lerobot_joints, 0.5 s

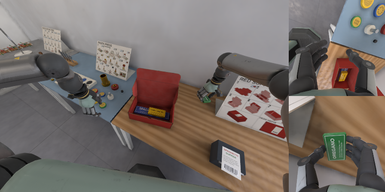R joints 99 29 -126 49 -70 26 7, 674 -373 77, 0 0 -100, -26 96 0, 50, tips 0 -37 145, 23 30 147, 0 30 147, -23 30 146. L joints 124 71 -119 135 -81 1 -29, 419 330 162, 18 0 -98, 98 -2 18, 50, tips 0 34 145, 23 -34 147, 0 -33 147, -23 -33 147. Torso joints 687. Base. Camera 134 12 632, 66 9 -75, 14 -99 0
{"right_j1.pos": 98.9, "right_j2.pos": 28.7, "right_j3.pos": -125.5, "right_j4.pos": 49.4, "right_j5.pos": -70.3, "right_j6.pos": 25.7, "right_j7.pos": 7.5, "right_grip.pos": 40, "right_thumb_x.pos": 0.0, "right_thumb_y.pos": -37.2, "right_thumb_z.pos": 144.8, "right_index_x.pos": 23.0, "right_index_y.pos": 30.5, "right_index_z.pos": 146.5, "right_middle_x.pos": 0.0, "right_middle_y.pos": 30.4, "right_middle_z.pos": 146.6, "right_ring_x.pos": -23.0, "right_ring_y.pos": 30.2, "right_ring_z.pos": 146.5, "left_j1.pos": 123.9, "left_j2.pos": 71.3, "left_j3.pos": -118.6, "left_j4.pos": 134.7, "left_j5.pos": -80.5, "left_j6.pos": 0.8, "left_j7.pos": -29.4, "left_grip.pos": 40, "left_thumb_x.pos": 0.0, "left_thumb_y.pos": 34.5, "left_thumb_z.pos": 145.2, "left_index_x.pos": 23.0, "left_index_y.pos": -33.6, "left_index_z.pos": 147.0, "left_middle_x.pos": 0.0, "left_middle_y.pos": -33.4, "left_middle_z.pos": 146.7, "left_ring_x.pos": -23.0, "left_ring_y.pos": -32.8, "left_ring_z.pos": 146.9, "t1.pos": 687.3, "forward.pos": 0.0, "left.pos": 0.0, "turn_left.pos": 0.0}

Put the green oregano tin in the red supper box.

{"right_j1.pos": 106.1, "right_j2.pos": 40.7, "right_j3.pos": -116.9, "right_j4.pos": 87.0, "right_j5.pos": -74.4, "right_j6.pos": 12.7, "right_j7.pos": 13.7, "right_grip.pos": 28, "right_thumb_x.pos": 0.0, "right_thumb_y.pos": -20.4, "right_thumb_z.pos": 141.8, "right_index_x.pos": 23.0, "right_index_y.pos": 22.2, "right_index_z.pos": 145.3, "right_middle_x.pos": 0.0, "right_middle_y.pos": 20.9, "right_middle_z.pos": 144.7, "right_ring_x.pos": -23.0, "right_ring_y.pos": 20.7, "right_ring_z.pos": 144.6, "left_j1.pos": 123.7, "left_j2.pos": 71.2, "left_j3.pos": -118.7, "left_j4.pos": 134.6, "left_j5.pos": -80.4, "left_j6.pos": 0.7, "left_j7.pos": -29.4, "left_grip.pos": 40, "left_thumb_x.pos": 0.0, "left_thumb_y.pos": 34.8, "left_thumb_z.pos": 145.2, "left_index_x.pos": 23.0, "left_index_y.pos": -33.4, "left_index_z.pos": 147.1, "left_middle_x.pos": 0.0, "left_middle_y.pos": -33.7, "left_middle_z.pos": 147.1, "left_ring_x.pos": -23.0, "left_ring_y.pos": -32.7, "left_ring_z.pos": 147.0, "t1.pos": 687.9, "forward.pos": 0.0, "left.pos": 0.0, "turn_left.pos": 0.0}
